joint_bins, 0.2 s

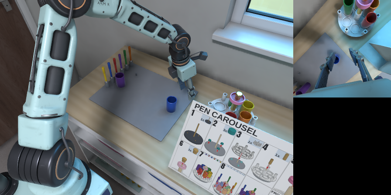R joints -23 39 -42 101 33 38 -3, 582 -99 175, 21 -12 -97, -49 -87 0, 57. Torso joints 340. Base. Camera -7 -331 822, 53 40 -74, 57 -82 -4

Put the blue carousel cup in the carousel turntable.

112 131 131 138 130 114 141 105 128 128 128 128
